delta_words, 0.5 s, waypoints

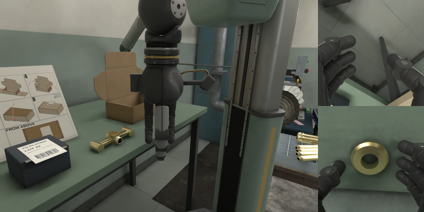R -226 302 1379, 1 100 0, -44 0 -90, 69, tips 0 -44 145, 23 43 147, 0 42 146, -23 43 146. L 6 173 347, 1 100 0, 3 0 -100, 42, tips 0 31 145, 23 -28 147, 0 -29 147, -23 -28 147. Base. Camera 336, 1 28 96, 100 -2 0

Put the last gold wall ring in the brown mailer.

R left 3 down 21 away 1 tipaway 0 close 1t500500500i500500500m500499500r500499500 L right 0 tipaway 0 close 1t500500500i500500500m500501500r500500500 B500500500
